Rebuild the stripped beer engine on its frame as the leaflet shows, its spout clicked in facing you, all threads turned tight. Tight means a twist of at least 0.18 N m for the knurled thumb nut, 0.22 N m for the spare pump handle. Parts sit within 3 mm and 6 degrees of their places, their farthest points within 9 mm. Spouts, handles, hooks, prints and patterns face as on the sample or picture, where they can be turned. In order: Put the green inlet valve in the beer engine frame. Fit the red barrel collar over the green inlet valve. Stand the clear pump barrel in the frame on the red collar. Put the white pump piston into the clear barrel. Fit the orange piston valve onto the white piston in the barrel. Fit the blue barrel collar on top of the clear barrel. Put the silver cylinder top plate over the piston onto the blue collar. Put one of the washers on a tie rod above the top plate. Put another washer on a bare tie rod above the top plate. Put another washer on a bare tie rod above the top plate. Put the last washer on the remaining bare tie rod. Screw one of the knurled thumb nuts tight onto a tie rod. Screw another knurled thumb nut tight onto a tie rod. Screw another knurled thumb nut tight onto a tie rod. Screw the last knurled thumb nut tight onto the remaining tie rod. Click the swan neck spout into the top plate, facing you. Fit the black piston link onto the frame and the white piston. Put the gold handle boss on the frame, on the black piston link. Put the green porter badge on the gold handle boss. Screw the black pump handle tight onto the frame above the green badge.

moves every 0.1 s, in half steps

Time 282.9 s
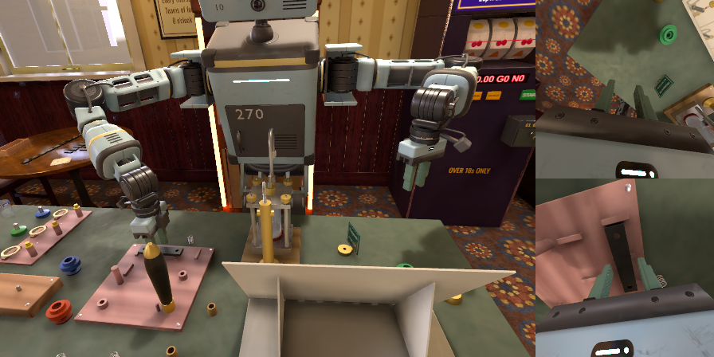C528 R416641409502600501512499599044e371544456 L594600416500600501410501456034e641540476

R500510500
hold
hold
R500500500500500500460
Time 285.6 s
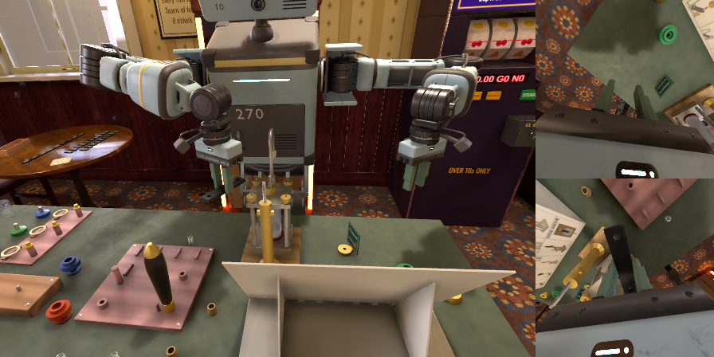C528 R471589406500600501418500557027e402519435 L594600416500600501410501455034e641540476

R586434496500452500500
R582440494500454500500
R572460495500458500500
R561480495500466500500
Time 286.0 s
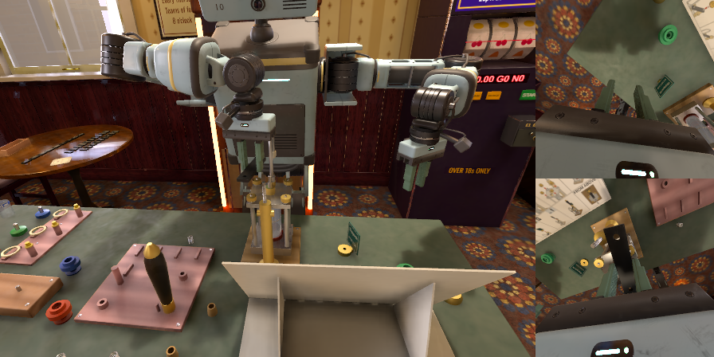C528 R489576405499600501403499525027e418515431 L594600416500600501410501455034e641540476

R543496498500476500500
R528502499500484500500
hold
R503502499
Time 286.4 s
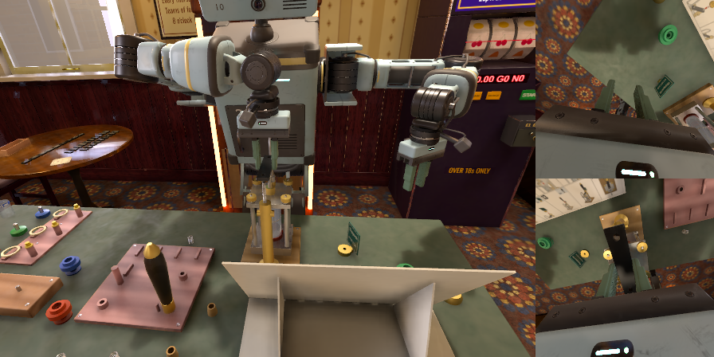C528 R496576404499600501401499512027e424516430 L594600416500600501410501456034e641540476

R500500500
hold
R500500500498500499500
R501508498
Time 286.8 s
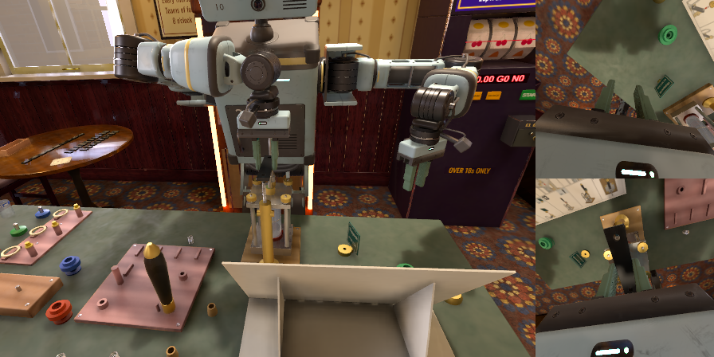C528 R496576404499600500401499513027e424516430 L594600416500600501410501456034e641540476

R499514497
R499518497
R501514498
R502508501
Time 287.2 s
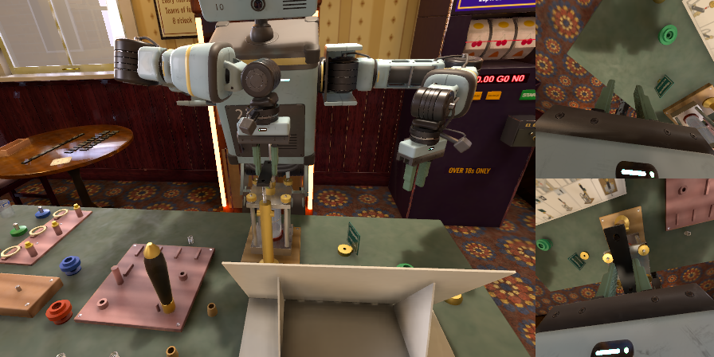C528 R496579404499600500401499513027e424518430 L594600416500600501410501455034e641540476

hold
hold
hold
R500510500
R500522500
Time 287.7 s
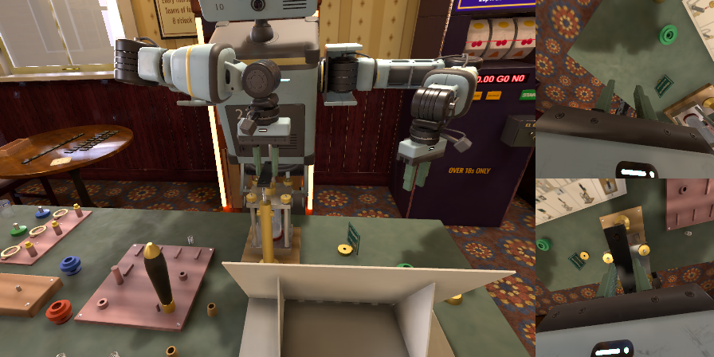C528 R496580404499600500401499513027e424518429 L594600416500600501410501455034e641540476

R500532500
R498536499
R500530500
R500520500
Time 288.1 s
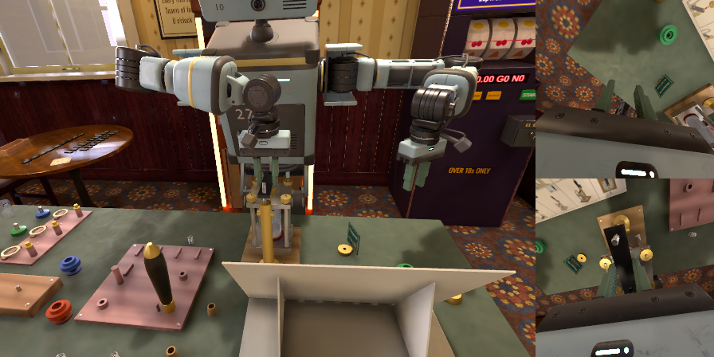C528 R496588404499600500401499513027e424522428 L594600416500600501410501455034e641540476

R500510500
hold
hold
R500506500 L501506492500494500528
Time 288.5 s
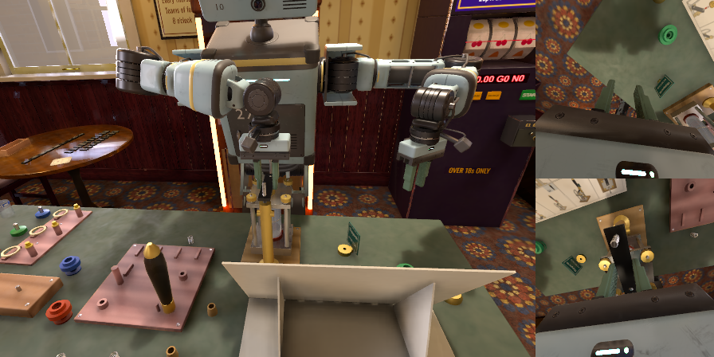C528 R496589404499600500401499513027e424522428 L594600416500600501410501456034e641540476

R500514500 L505514480500486500500
R500516500 L508526465500476500500
R500514500 L510538446500464500500
L514552429500450500500e483500444
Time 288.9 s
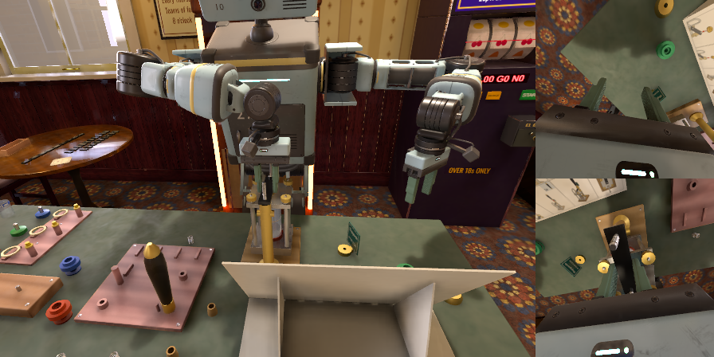C528 R496591404499600500401499513027e425524428 L595604410500600501418501443062e639541470

R500508500498498499511e500496500 L517562413500440500500e475504432
L520564403498434499500e468510426
R500500500 L520568405500432500500
R500488500 L518566405500432500500
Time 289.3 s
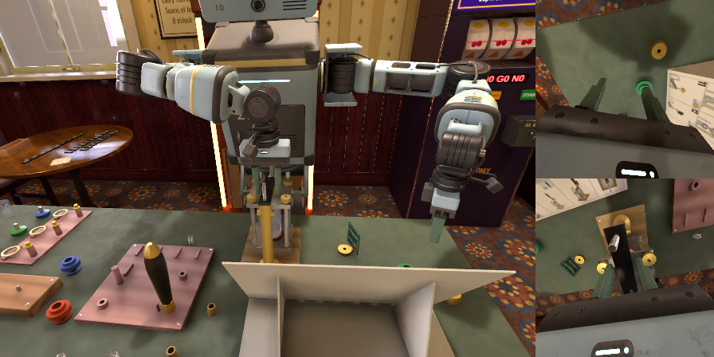C528 R496592404500600500401500512038e424524428 L600620389500600502457502410062e632543453

R497474501 L517564408498436499500
R486462504 L514556422498446499500
R472456507 L512544439498456499500
R448470516 L508530458498470499500
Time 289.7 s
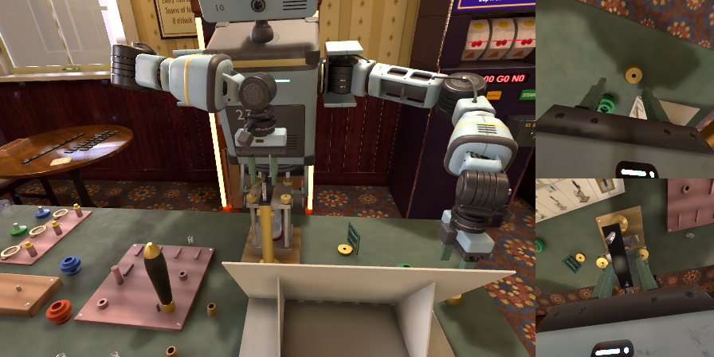C528 R494586404500600499401500512038e421519430 L603631373500600501494501400062e622549440

R428492524 L505518474498482499500
R407508530 L502508488
R391516535 L499502497500498500500
R384518536e390504549
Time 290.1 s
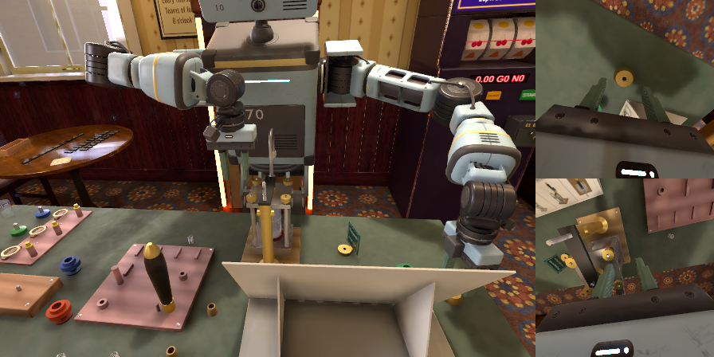C528 R477585410500600499401500512038e401519436 L604634368501600501506501400062e619551437

R386518537e396504557
R386518537e397510566
R385520539e401520574
R384520536e406518584
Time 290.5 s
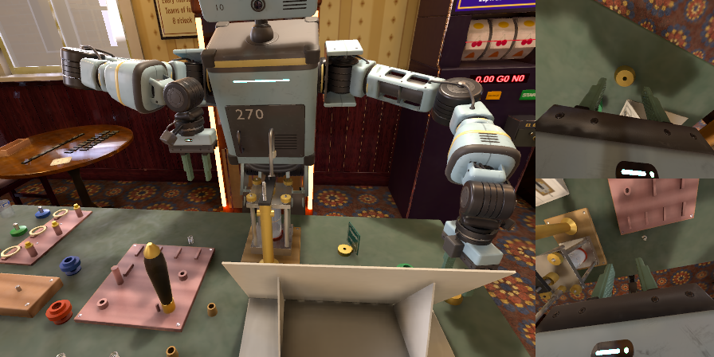C528 R448590420501600500401501512038e378522450 L604634368501600501506501400062e619551437

R384518536
R383518538
R383520538
R384518536
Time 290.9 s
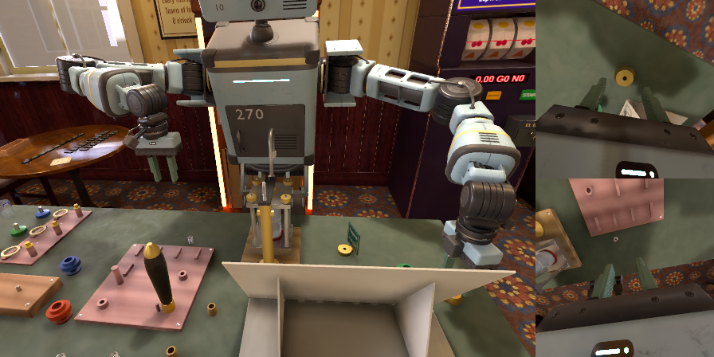C528 R423594428501600500401501512038e360528473 L603634368501600501506501400062e619551437

R384518536
R385518539
R388518538
R402516532
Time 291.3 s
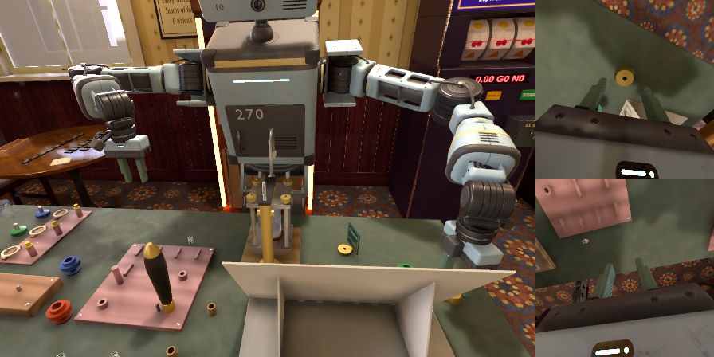C528 R401597435502600500401502511038e352536498 L603634368500600501506501400062e619551437

R421512526
R445508517
R467506510501502503500
R486502504
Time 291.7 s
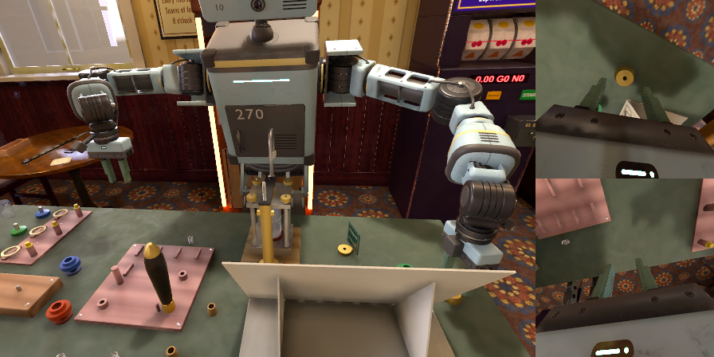C528 R386600440502600500401502511038e351540510 L603634368501600501506501400062e619551437

hold
hold
R500500500 L500508500
L500520500
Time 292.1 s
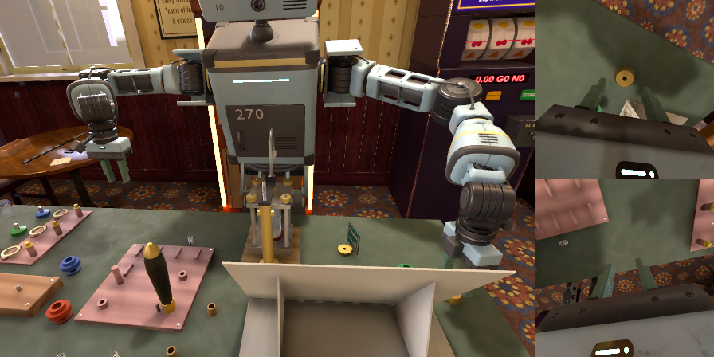C528 R385600441501600500401501512038e351540510 L603635368501600501506501400062e619551437

L500536500
L500546500
L500544500
L500536500
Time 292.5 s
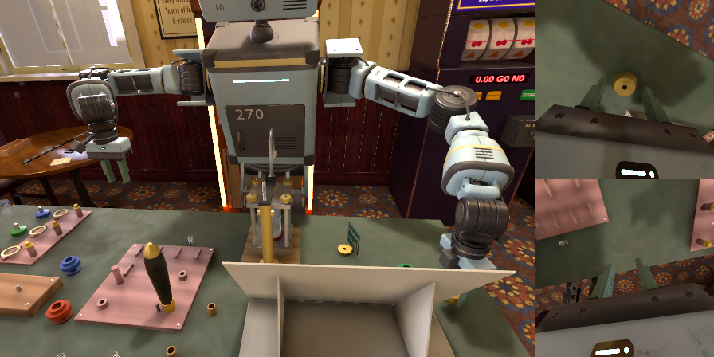C528 R385600441501600500401501512038e351540510 L604644368501600501506501400062e617555435

L500526500
L498518499e492504493
L500510500
hold
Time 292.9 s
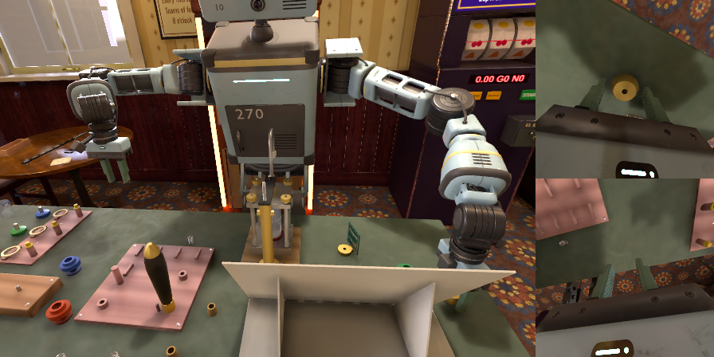C528 R385600441501600500401501512038e351540510 L603647368501600501506501400062e615557434

R501500498
L502506501500500500460
L502506501500500500460
L500506500500500500460
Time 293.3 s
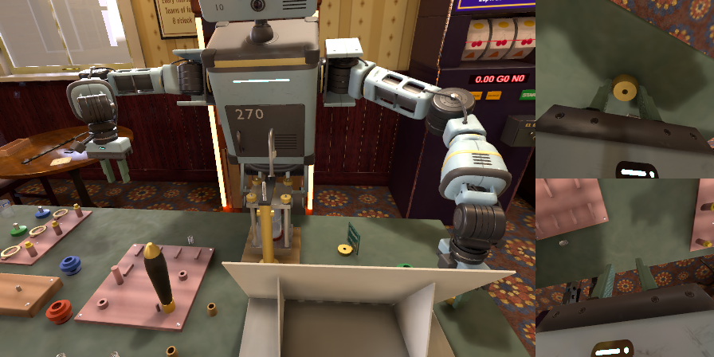C528 R385600441501600500401501512038e351540510 L604647368501600501506501400044e615557434

L500506500500500500460
L500506500500500500490
L500506500500500500490
L500506500500500500490
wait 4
L500496500
L496482501
L487456502499494502500
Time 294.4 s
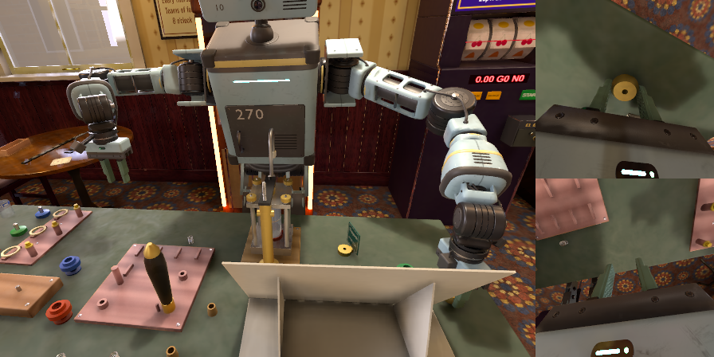C528 R385600440501600500401501512038e351540510 L603646368501600501506501400043e616556435

L475438506500488500500
L449430512500482500500
L425430516500474500500e508464501
L411432518500466500500e498466493
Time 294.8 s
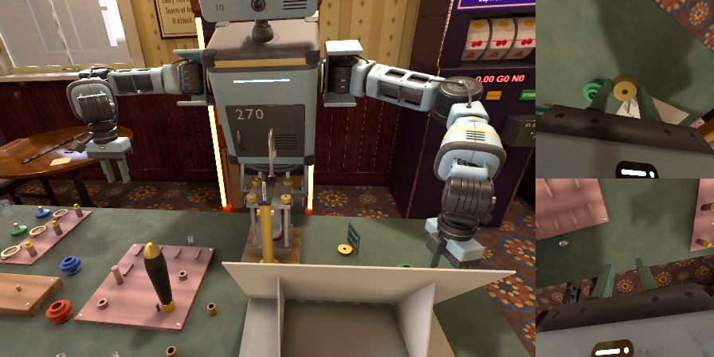C528 R385600441501600500401501512038e351540510 L593631370501600500520500402043e619549436

L404434520502464501500e491470489
L402434521502464501500e486474485
L403438524502464501500e480476478
L404434522500464500500
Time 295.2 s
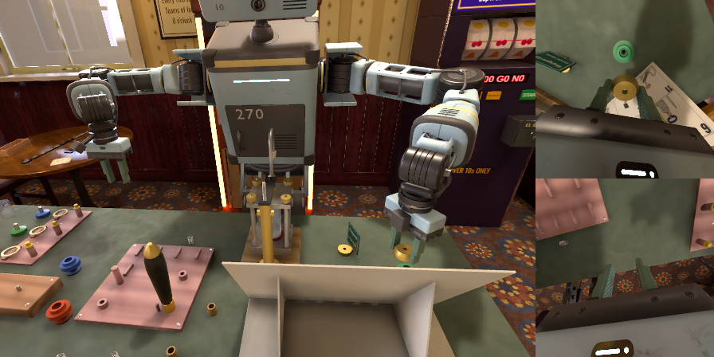C528 R385600441501600500401501512038e351540510 L571617375501600500546500411043e616543433

L404434522502464501500
L404434520501462503500
L404436520500462500500e458470469
L404436522500464500500e452466467
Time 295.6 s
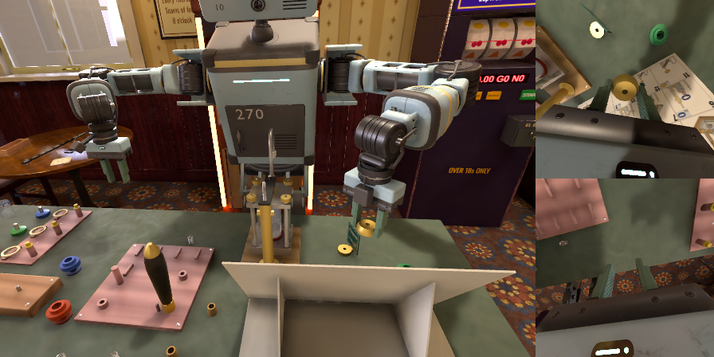C528 R385600441501600500401501512038e351540510 L550603379501600500569499428043e609537427

L404434522500464500500e448468467
L406436523502464501500e441468467
L404434520502464501500e436464470
L404436520500464500500e431464472
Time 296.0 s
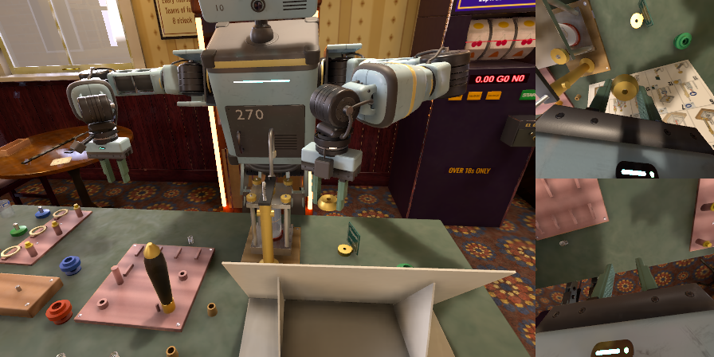C528 R385600441501600500401501512038e351540510 L529588384501600501586499449043e596529420

L404436520500464500500e429462478
L406444521500464500500
L407454519500464500500
L420478519500468500500
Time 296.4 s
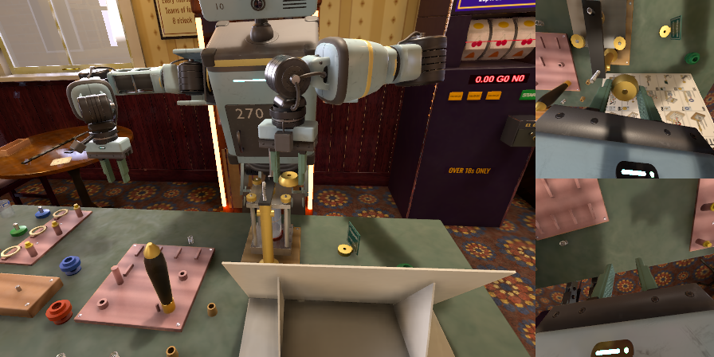C528 R385600441501600500401501512038e351539510 L508576388502600501597498474043e579522415

L433492515499474502500
L454502510499482502500
L473504505500490500500
L487504502e487492500
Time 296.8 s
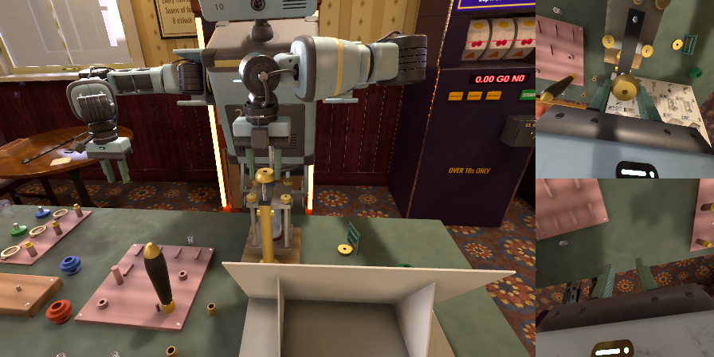C528 R385600441501600500401501512038e351539510 L498575390502600500599498488043e569522414

Le497492501
hold
hold
hold
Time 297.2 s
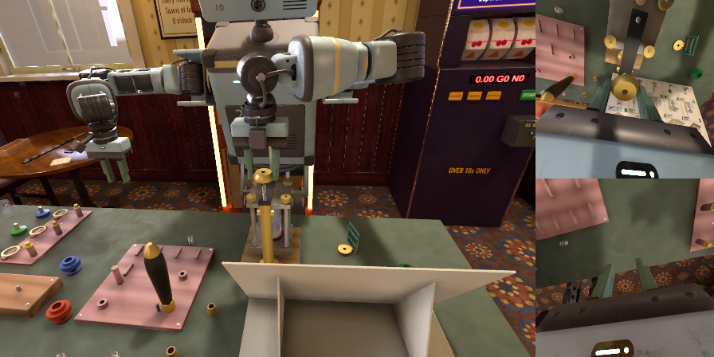C528 R385600441501600500401501512038e351540510 L497576390502600500599498489043e569521414

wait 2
L501500503
hold
L500500500
hold
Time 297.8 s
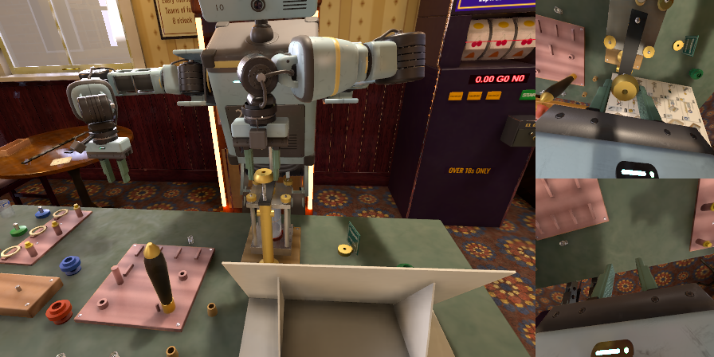C528 R385600441501600500401501512038e351540510 L497576391502600500599498489043e569521414

hold
L500506500
L498512499499498502500
L498516499
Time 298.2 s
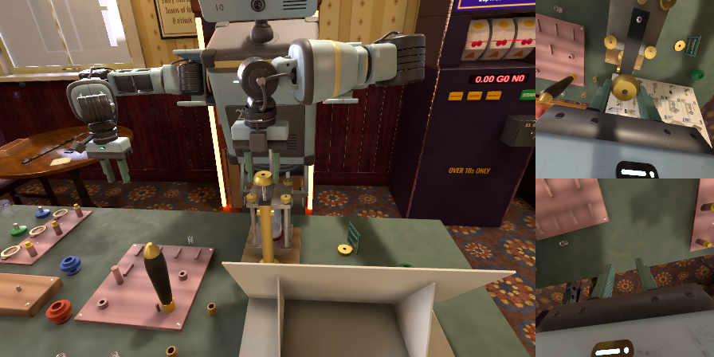C528 R385600441501600500401501512038e351540510 L497578391501600500599499490043e569522413

L500516500
L500516500
L500514500
hold
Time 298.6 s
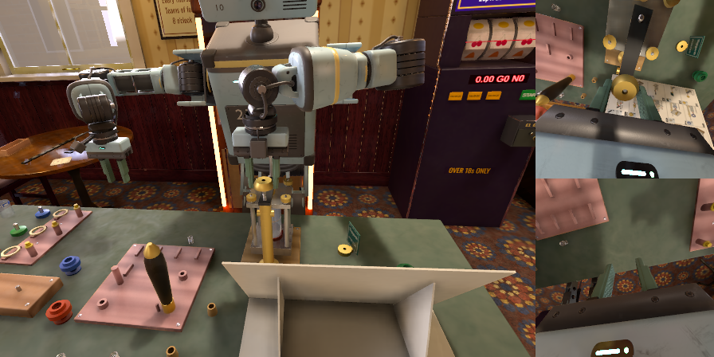C528 R385600441501600500401501512038e351540510 L497581390501600500599499490043e569524413

hold
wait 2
L500508500
L500518500
L500530500
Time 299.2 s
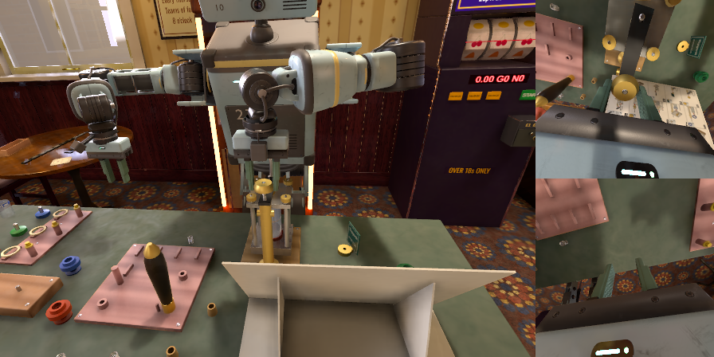C528 R385600441501600500401501512038e351540510 L497583391501600500599499490043e569525413

L500536500
L500530500
L500520500
hold
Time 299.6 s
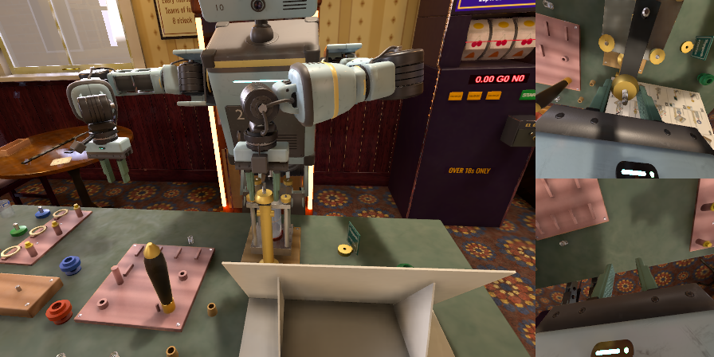C528 R385600441501600500401501512038e351540510 L497590390501600500599499490043e569528412

L500502500500500500514
hold
hold
hold
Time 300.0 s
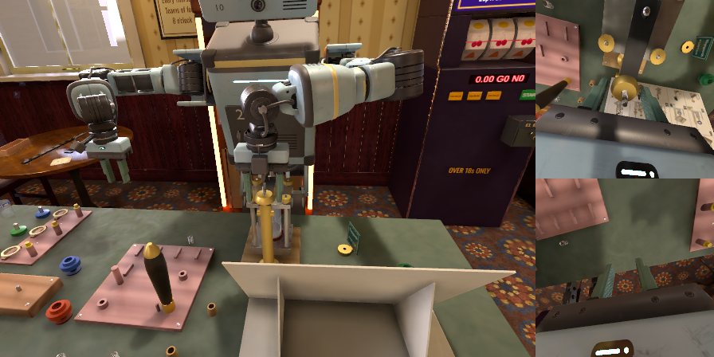C528 R385600441501600500401501512038e351540510 L497590390501600500599499490057e569528412

L500498500
L500488500
L502474501
L504454501500498500500
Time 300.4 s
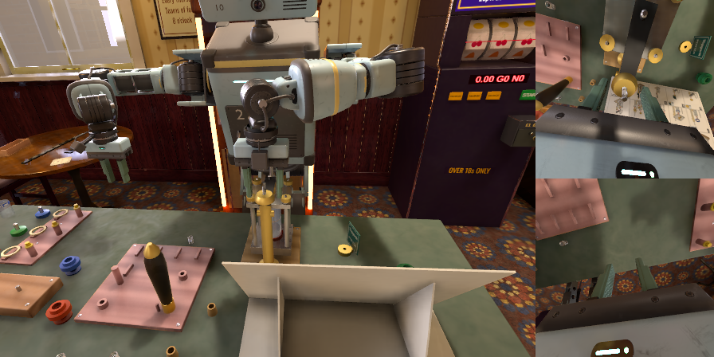C528 R385600441501600500401501512038e351540510 L497586391501600500599499490057e569527412

L508436503500492500495e506460508
L521438505500480500500
L535452510500468500500
L550480515502454501500
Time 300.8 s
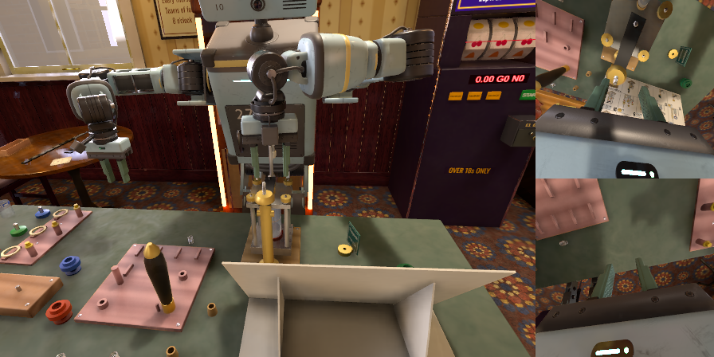C528 R385600441501600500401501512038e351540510 L502574392501600500600499508052e574520415

L563506519502442501500
L573538523501432498500e568508517
L578564525501426498500e577514522
L580580525500424500500
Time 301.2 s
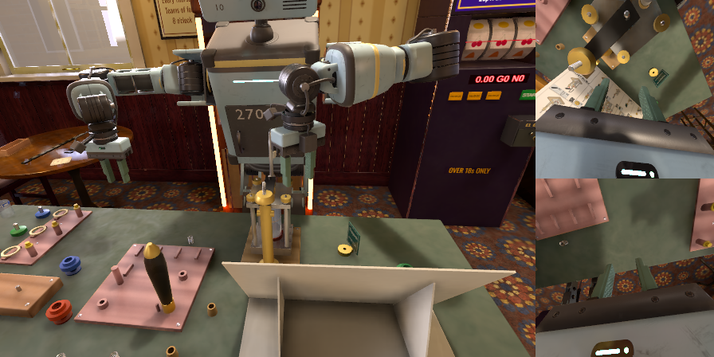C528 R385600441501600500401501512038e351540510 L519584397501600500582499557052e589521419

L580586525500426500500
L580588525500426500500
L578590525500424500500
L576588524500426500500e562538536
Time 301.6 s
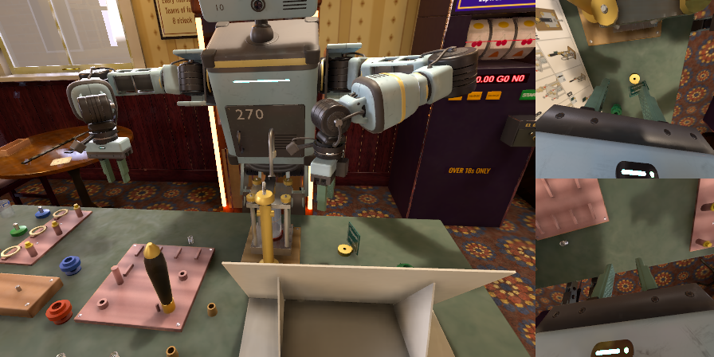C528 R385600441501600500401501512038e351540510 L536604403501600500538500593052e605530425

L572584525500430500500e555534536
L562570521500440500500
L551558517503452499500
L533536509500468500500
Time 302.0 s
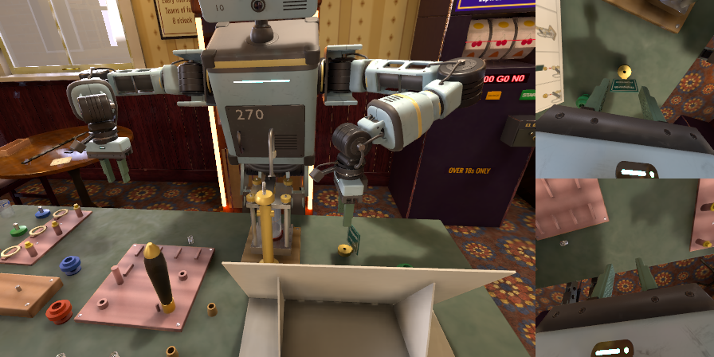C528 R385600441501600500401501512038e351540510 L549619407502600501497499600052e615538432

L519524506500480500500
L509510503
hold
hold
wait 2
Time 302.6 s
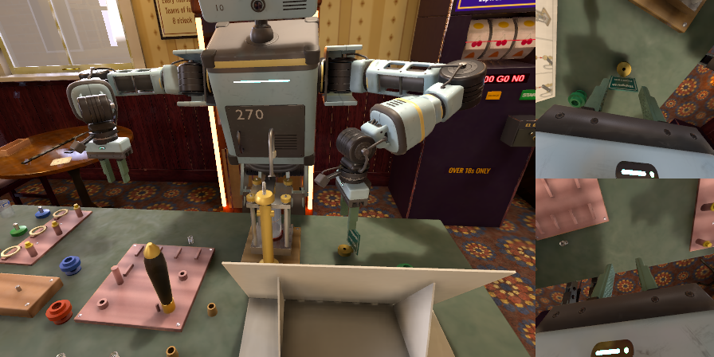C528 R385600441501600500401501512038e351540510 L551621408502600501491500600052e617539434

hold
L499498497
hold
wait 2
L502510501500498500500
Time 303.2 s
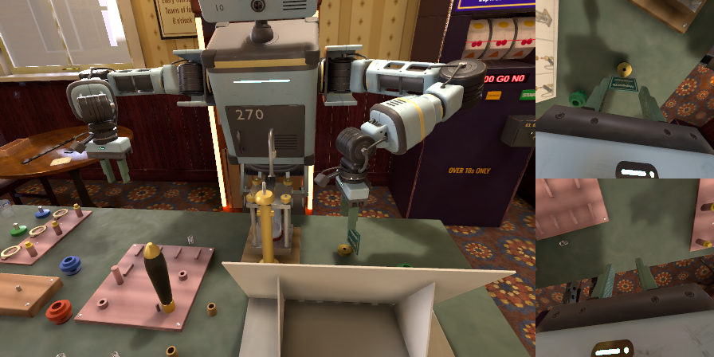C528 R385600441501600500401501512038e351540510 L551620408502600500491500600052e617539434

L502526501500496500500
L500548500500496500500
L500566500e487526489
L500576500500498500500e483530488
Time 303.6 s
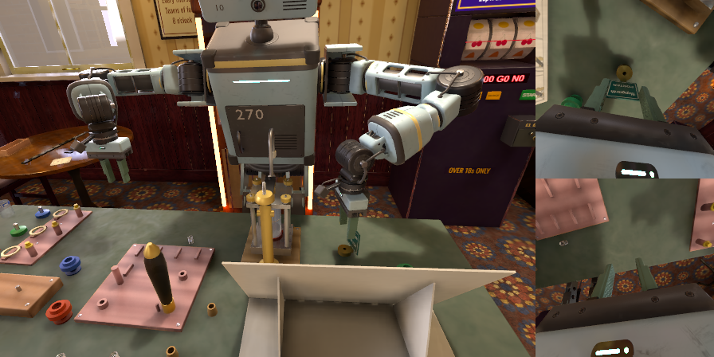C528 R385600441501600500401501512038e351540510 L551630408502600501489500599052e615544432

L498578499e483532488
L499568502
L500552500
L500536500
